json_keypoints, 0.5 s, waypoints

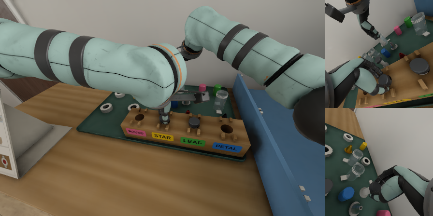R 706 78 978, 0 0 -100, 83 55 0, 25, tips 13 22 104, 18 59 105, 4 58 105. L 516 100 949, 1 0 -100, -94 -34 0, 30, tips 13 -18 105, 18 -61 106, 3 -60 105. Base. Head 14 21. Camera 268 25 1198, 73 23 -64, 23 -97 -8
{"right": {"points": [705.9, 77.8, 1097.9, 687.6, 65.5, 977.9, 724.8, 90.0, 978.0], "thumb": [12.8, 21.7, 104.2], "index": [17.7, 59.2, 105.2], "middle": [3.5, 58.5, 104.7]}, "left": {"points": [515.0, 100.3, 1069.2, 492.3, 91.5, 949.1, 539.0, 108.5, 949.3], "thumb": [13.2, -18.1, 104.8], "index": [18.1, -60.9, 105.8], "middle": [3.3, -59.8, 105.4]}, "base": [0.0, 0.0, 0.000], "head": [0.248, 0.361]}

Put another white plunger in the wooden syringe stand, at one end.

{"right": {"points": [619.5, 5.9, 1132.0, 609.6, -5.7, 1012.0, 628.3, 18.3, 1012.0], "thumb": [13.6, 29.1, 102.8], "index": [17.3, 52.5, 104.0], "middle": [3.3, 56.9, 104.3]}, "left": {"points": [567.6, 110.6, 1093.9, 538.4, 102.2, 973.9, 597.4, 118.0, 974.0], "thumb": [13.2, -13.0, 104.8], "index": [18.1, -65.5, 105.5], "middle": [3.3, -66.4, 105.4]}, "base": [0.1, 0.0, 0.000], "head": [0.247, 0.359]}
